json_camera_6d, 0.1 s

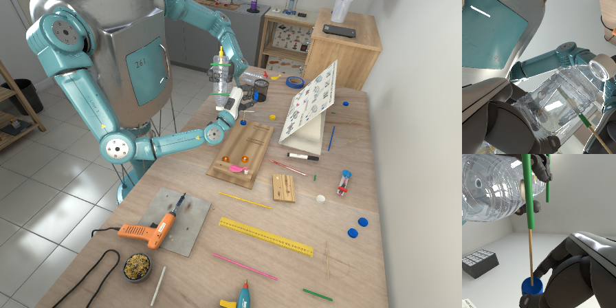R 83 -213 831, 78 -27 57, 1 -90 -44, 15, tips 15 24 125, 15 65 126, 6 44 66. L -31 -269 824, 21 49 -85, 98 -4 22, 23, tips 20 -27 124, 21 -66 125, 4 -63 124. Base. Camera 1471, 7 -69 -72
{"right": {"position": [0.083, -0.213, 0.831], "rotation": [-0.627, -0.354, 0.694, 0.015, -0.896, -0.444], "gripper": 0.015, "thumb": [0.015, 0.024, 0.125], "index": [0.015, 0.065, 0.126], "middle": [0.006, 0.044, 0.066]}, "left": {"position": [-0.031, -0.269, 0.824], "rotation": [-0.073, 0.873, 0.482, 0.976, -0.038, 0.216], "gripper": 0.023, "thumb": [0.020, -0.027, 0.124], "index": [0.021, -0.066, 0.125], "middle": [0.004, -0.063, 0.124]}, "base": [0.000, 0.000, 0.000]}

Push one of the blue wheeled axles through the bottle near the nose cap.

{"right": {"position": [0.081, -0.212, 0.831], "rotation": [-0.628, -0.354, 0.694, 0.014, -0.896, -0.444], "gripper": 0.001, "thumb": [0.016, 0.030, 0.124], "index": [0.016, 0.058, 0.125], "middle": [0.006, 0.044, 0.067]}, "left": {"position": [-0.031, -0.269, 0.824], "rotation": [-0.073, 0.873, 0.482, 0.976, -0.038, 0.216], "gripper": 0.007, "thumb": [0.022, -0.037, 0.122], "index": [0.021, -0.056, 0.122], "middle": [0.004, -0.063, 0.124]}, "base": [0.000, 0.000, 0.000]}
